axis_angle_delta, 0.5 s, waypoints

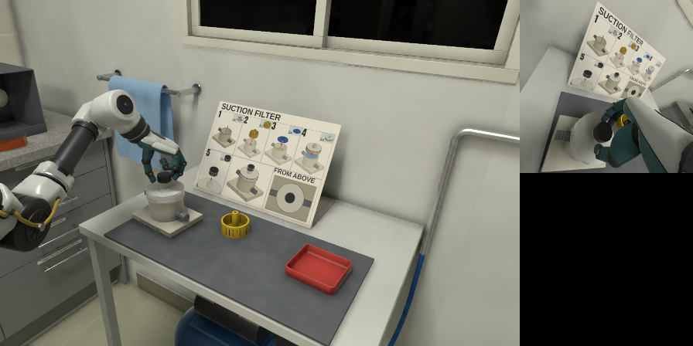R 571 -240 145, 0 2 -100, 69 -72 -1, 40, tips 15 19 124, 24 75 125, 6 74 125, -10 40 66, -21 39 59. Base. Camera -233 -650 568, 89 17 -42, 21 -98 4

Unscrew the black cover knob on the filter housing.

position: 0.2 0.1 0.0; rotation: -0.01 0.02 -1.00 58.7; gripper: 4.1; thumb: 0.0 0.0 0.0; middle: 0.0 0.0 0.0; ring: 0.0 0.0 0.0; little: 0.0 0.0 0.0
base: 0.0 0.0 0.0
